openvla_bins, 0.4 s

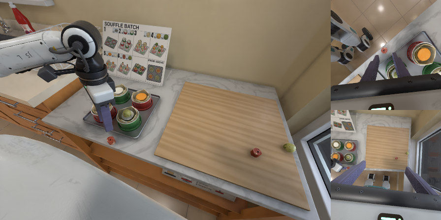R 164 -161 48, 14 40 91, 91 32 -28, 128. L -204 43 437, -13 73 67, -62 -59 52, 43. Head 25 48. Camera 464, 0 -67 -74

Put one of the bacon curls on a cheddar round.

128 128 128 128 128 128 255 122 161 148 124 120 125 86 128 128
